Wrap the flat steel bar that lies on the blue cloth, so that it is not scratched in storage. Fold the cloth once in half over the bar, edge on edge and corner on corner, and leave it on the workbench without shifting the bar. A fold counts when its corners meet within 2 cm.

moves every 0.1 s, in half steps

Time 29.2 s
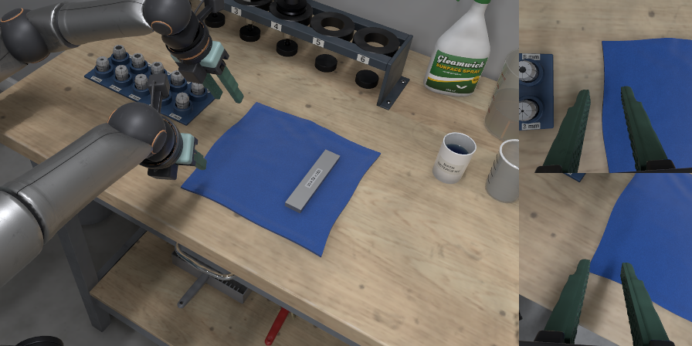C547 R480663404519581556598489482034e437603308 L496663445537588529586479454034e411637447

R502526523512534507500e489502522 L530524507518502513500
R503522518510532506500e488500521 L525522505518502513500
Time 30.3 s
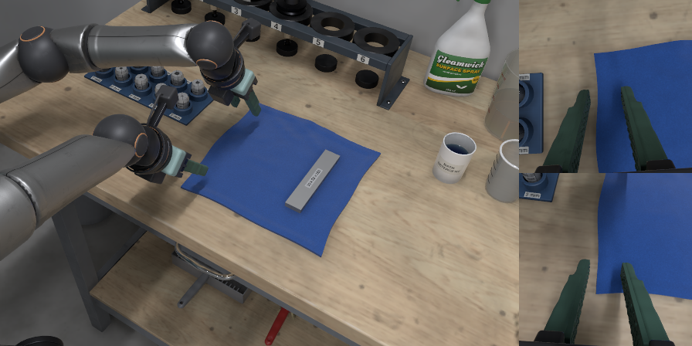C547 R481670409531577556587500451034e434603314 L503670447525586543587500450034e421637435

hold
R502506507501500498500 L500508503
R505516512e509516508 L501518506499500502500
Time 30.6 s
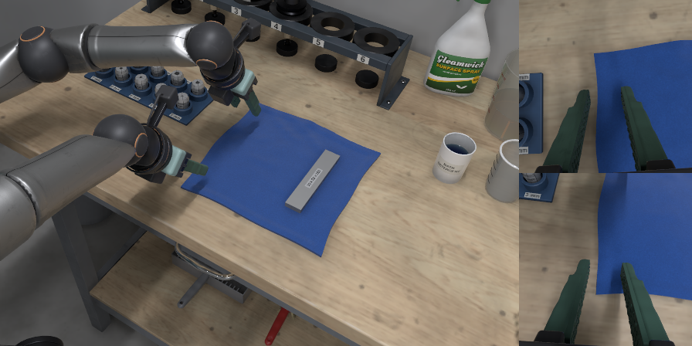C547 R481671410531576556587500451034e434603314 L503670447525586543587500450034e421637435

R507526514501500498500e518524507 L501528508
R508530512503500500500e518524507 L502530507
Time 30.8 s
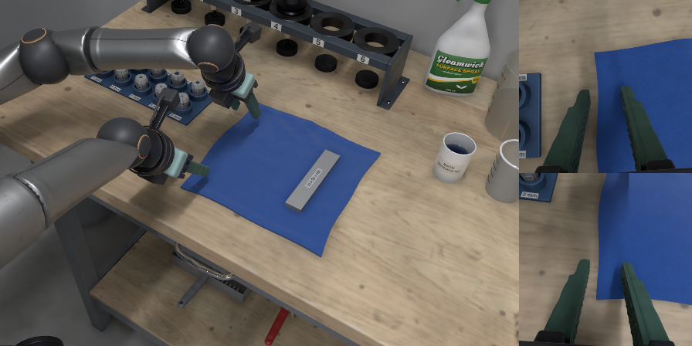C547 R482674411532576557587500451034e436606315 L503673448525587543587500450034e421638436

R507530511504500498500e513520506 L501528506
R502526507e509514505 L500522503499500502500
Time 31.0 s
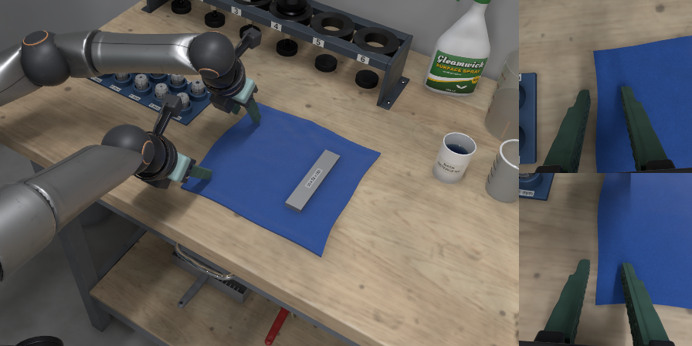C547 R483677413532575558587500451034e437608316 L503676449525587543587500450034e421640436

R500518503e507510501 L499516502
R500510500501500498500e506506499 L500510500
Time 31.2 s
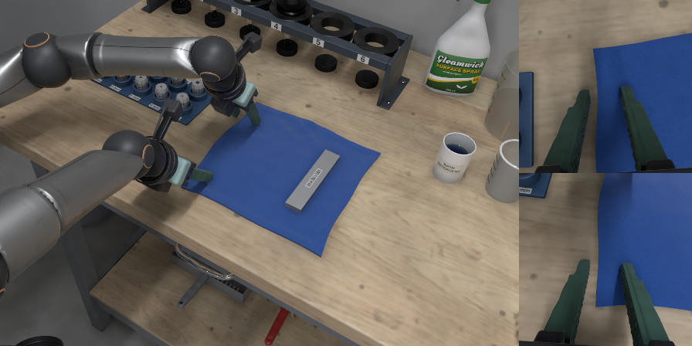C547 R483678413533575558587500451034e438609316 L503678449524587542587500450034e421641436

R500510500
hold
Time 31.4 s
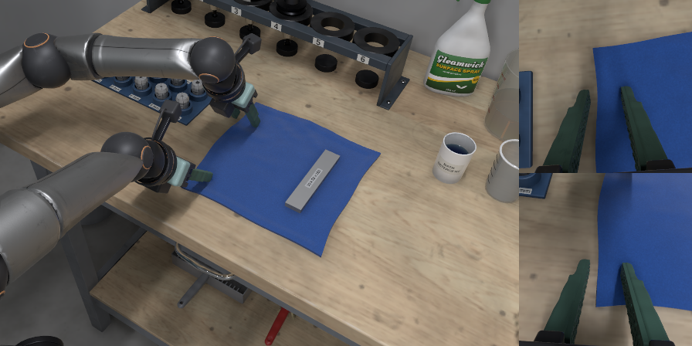C547 R483678413533574559587500451034e438609316 L503678449524587542587500450034e421641437

hold
R501508498499500502493 L504504498500500500493
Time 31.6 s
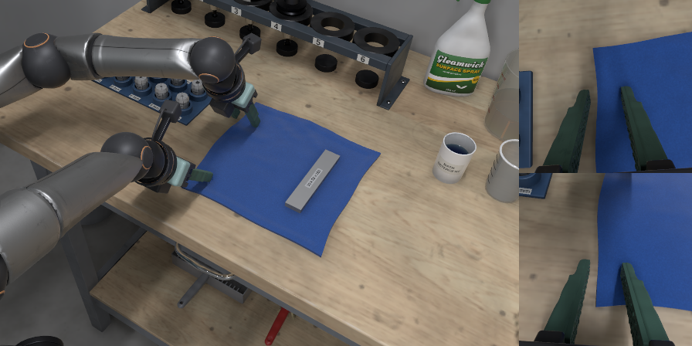C547 R483678413533574559587499451034e438609316 L503678449524587542587500450034e421641437

R505506497499500502486 L507506498500502500486
R507506495e516512490 L508506496
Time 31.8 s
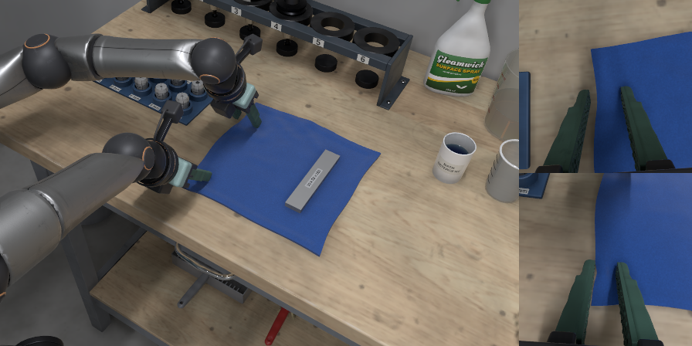C547 R484678413534574559587499451020e438609316 L504679448525587542586500449033e421641436

R505506497500500503490 L508506496499500502480
R505506497 L509506495
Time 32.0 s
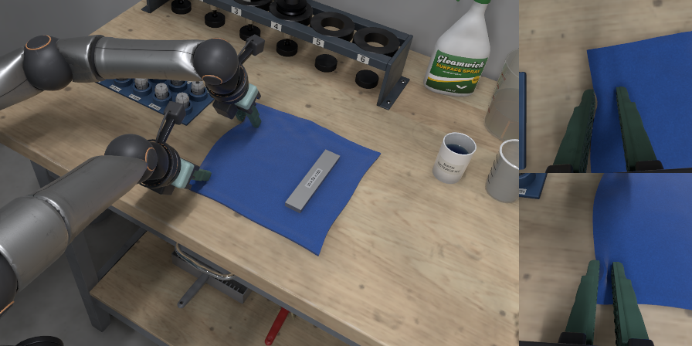C547 R484678412533574559587500451013e440611314 L505679448525587542586500450019e421641435

R505506497499500502493e512510492 L505506497499500502490
R507506495499500502494e515512492 L504506498500500500493
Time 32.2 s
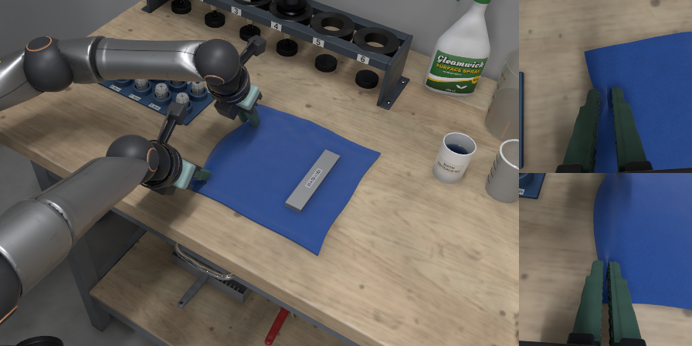C547 R485678412533574559587500451005e441611313 L506679447525587542586499449009e422641434

R505506497e514512493 L507506498
R504508495499500502503 L504506498500500503500
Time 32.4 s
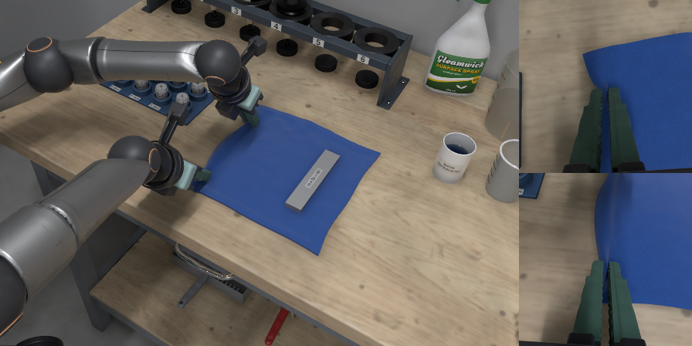C547 R485678412533574559587500451007e442612313 L506679447525587542586499450006e422641434

hold
R503506497497500500497
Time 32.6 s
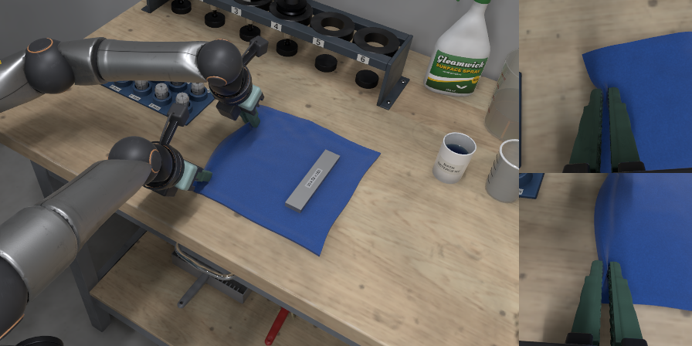C547 R486678412533574559587500451007e443612312 L506678447525587542586500450006e423641433

hold
hold
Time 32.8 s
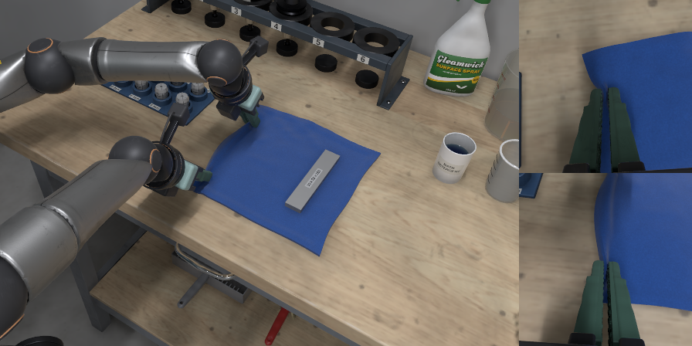C547 R486678411533574559587500451004e443612312 L506678447525587542586500450006e423641433

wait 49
R500504500 L503504500
R500498500 L503498500
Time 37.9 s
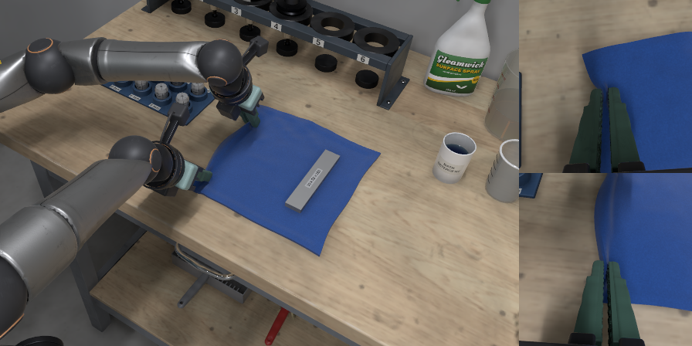C547 R486678411533574559587500451004e443612312 L506678447524587542586500450006e423641433

R504484498 L505482497
R507470495 L507468495
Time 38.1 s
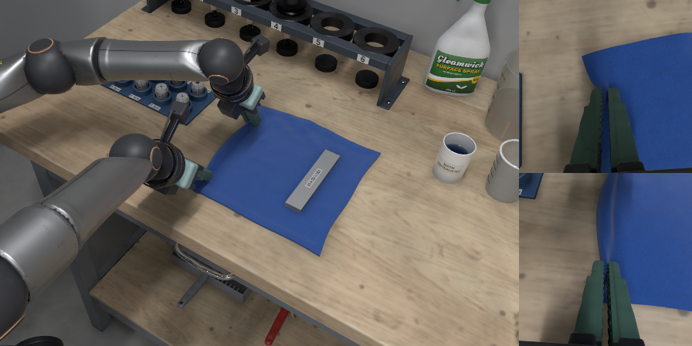C547 R486678411533574558587500451004e443612312 L507678447524588542586500450006e424640432

R505474497 L505474497
L501492498500500500495
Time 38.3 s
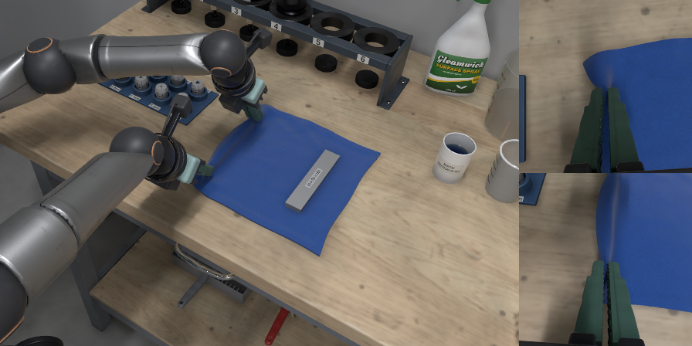C547 R487674411533574558587500451004e443612311 L507674446524588542586500450005e424638430

L502500501
hold
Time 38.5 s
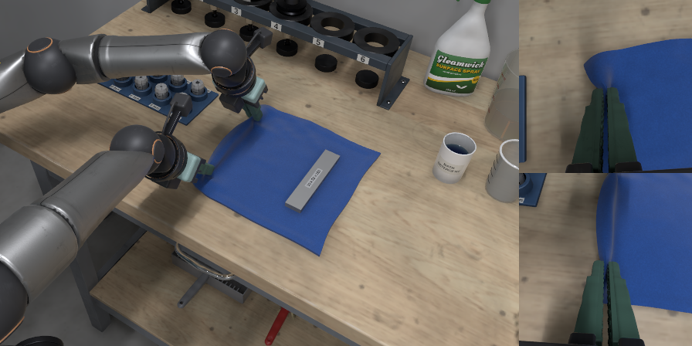C547 R487674411533574558587500451004e443612311 L507674447524588542586500450004e424638430

hold
hold
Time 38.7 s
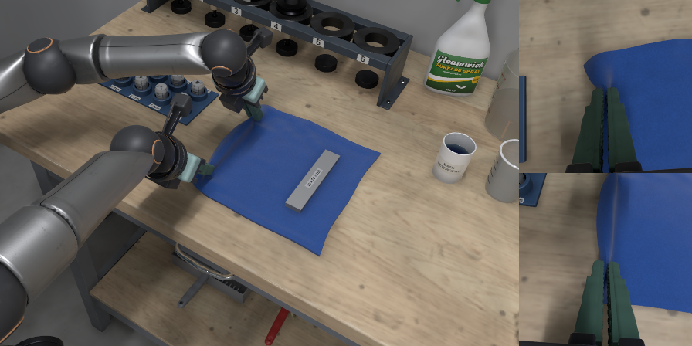C547 R487674411533574558587500451004e443612311 L507674446524588542586500449004e424638430

R505494497 L504494498498500490500
R511484493 L509486495496500483500
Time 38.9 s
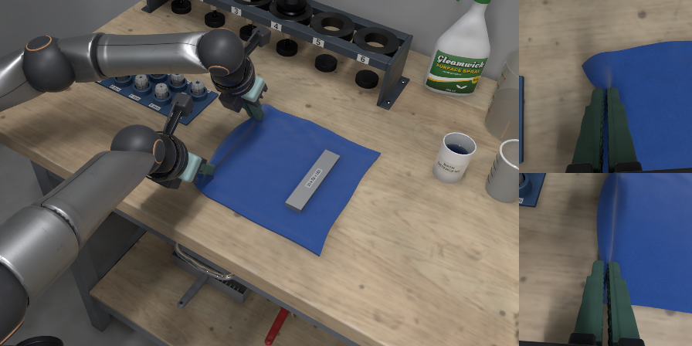C547 R488673410533574558587500451004e443612311 L508673446528587541586496450004e424638431

R522472487501500498500 L520474488494502476500
R535464480 L534464481492504472500
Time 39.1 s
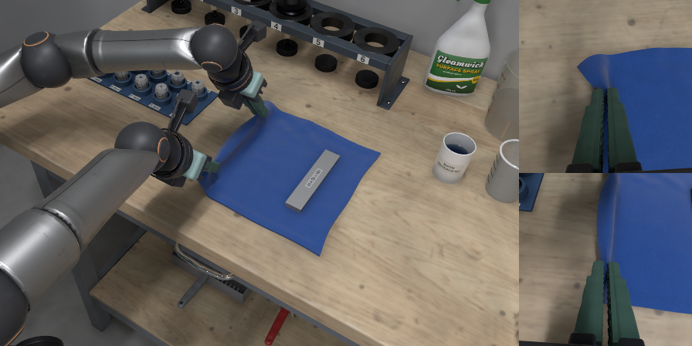C547 R489670409533574558587500451004e444612309 L510671445534586539585490449004e422638434

R549462473501500498500 L546462473493504471500
R558466468500500497500 L555464468493504471500
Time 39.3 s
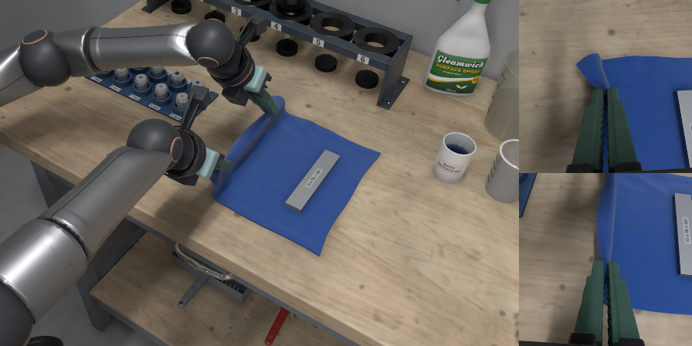C547 R494666406534574559587499451004e446612307 L514666443543582536583479448004e422638434

R565474463 L562472463493504471500
R566480461501500498500 L565480463493504474500
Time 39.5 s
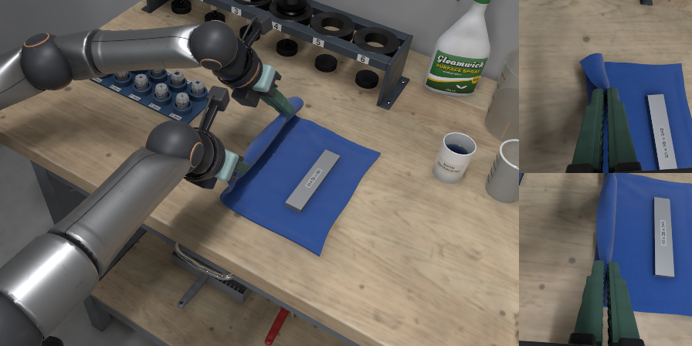C547 R503662401534573559587498451004e448615304 L523662438554577533579467448004e423638432

R567492460503500497500 L566492461493504474500
R570500460501500496500 L569498458493506474500
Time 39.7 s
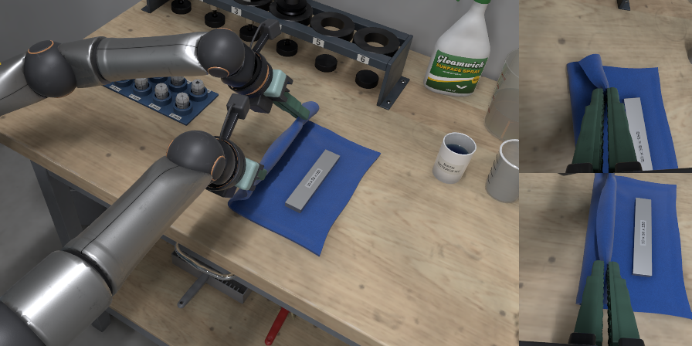C547 R508662398535573559587498451004e450617302 L528662435560574531576461448004e425638428

R570508460 L569506461493506474500
R568516463500500497500 L565514463492506475500
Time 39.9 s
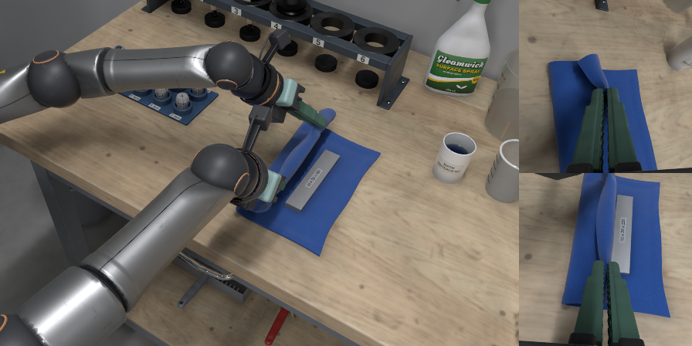C547 R518663393536572559587497451004e452621301 L537662429569567527569451447004e427640424

R565526463 L562522463492506475500
R561532465503500497500 L559530463491506477500
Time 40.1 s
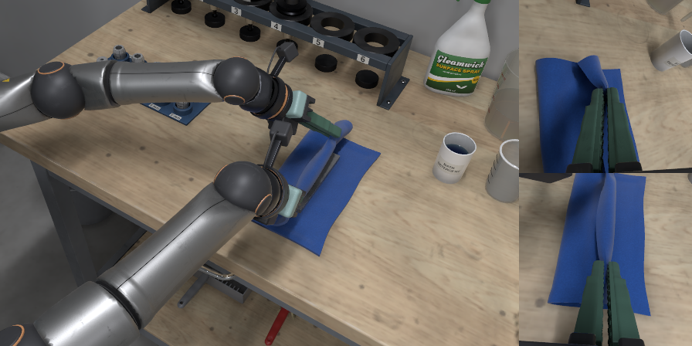C547 R525666389536572559587497451004e454626301 L544665425575562523563443447004e429643420

R553536471 L551532470492506478500
R542536478501500496500 L541532477491504479500
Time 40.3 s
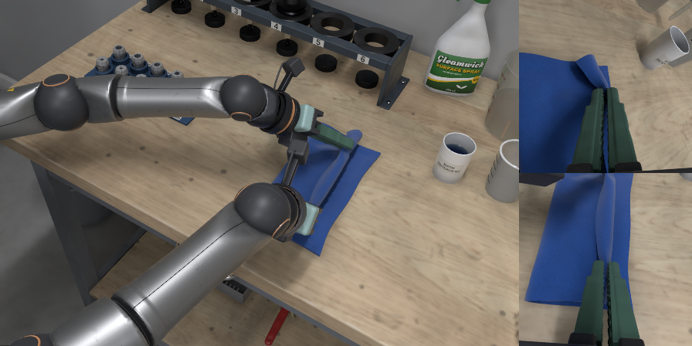C547 R529669386536571560587497451004e456630301 L548668423579558521559439448003e431646417

R528530485 L533530483491504482500
R523526485 L524526486494504485500
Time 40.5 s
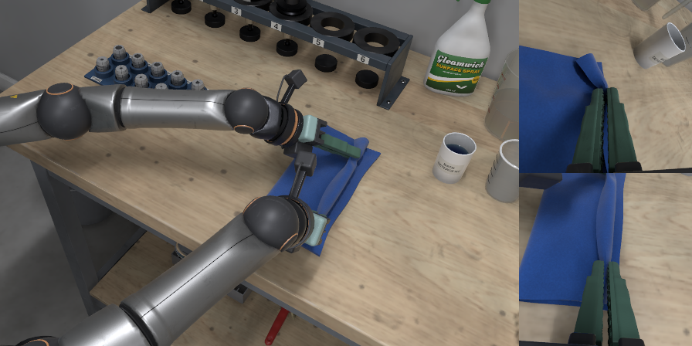C547 R533673384537571560587495451004e457633301 L552671421583553518554433449003e432649415

R515518492 L515516492496504489500
R507512498 L508512496497502495500
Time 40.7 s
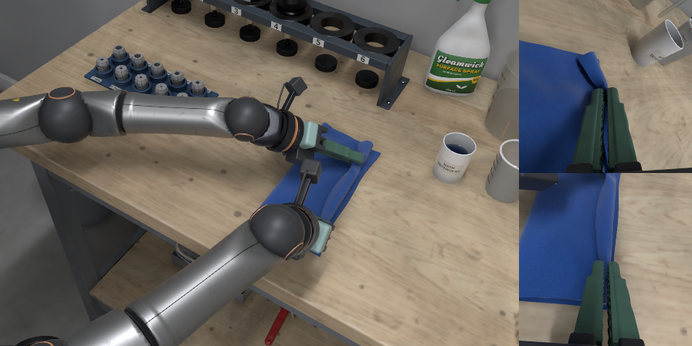C547 R535675383537571560587495451004e457635302 L554673420586549516550430449003e432651415

R503504500
hold
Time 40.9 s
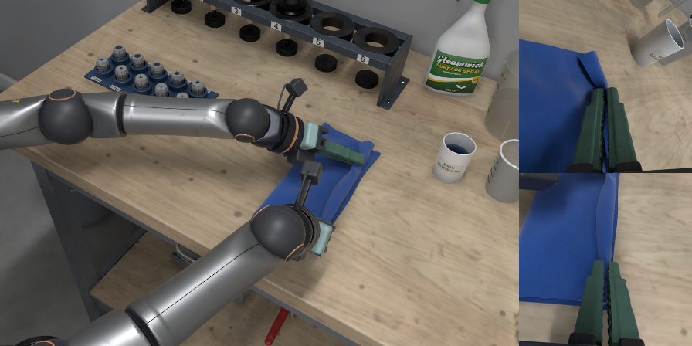C547 R535675383538571560587495451004e457636302 L554674420586549516550429450003e432651414

R500500500
hold
R500500500500500500510 L501498498500500500511
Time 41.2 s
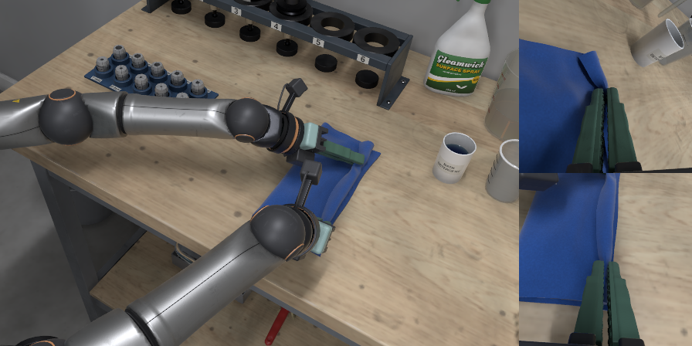C547 R535676383537571560587495451004e457636302 L554674420586549516550429450003e432651414

L501494498
R500498497500500500516 L501490498500500500517
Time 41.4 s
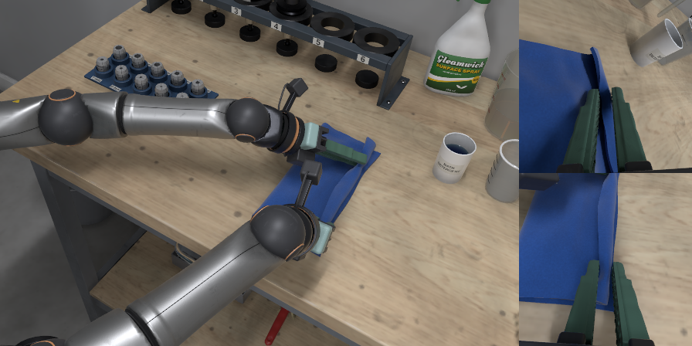C547 R535676383538571560587495451014e457636302 L554673420586549516550429450013e432651414

L500488500
R501496498500500500511 L501488498500500500511
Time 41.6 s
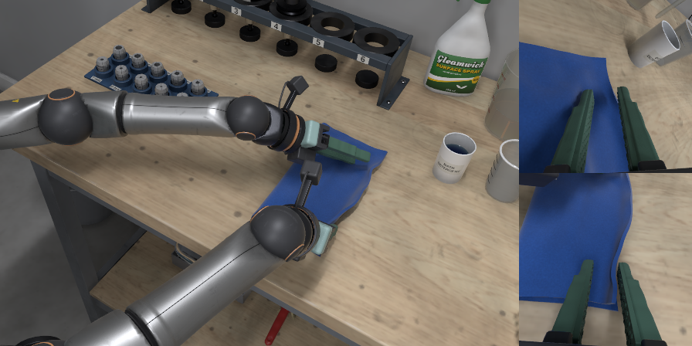C547 R535675383538571560587495451027e457636302 L554672420586549516550429450026e432650413

R503496500 L503490497
L501490498
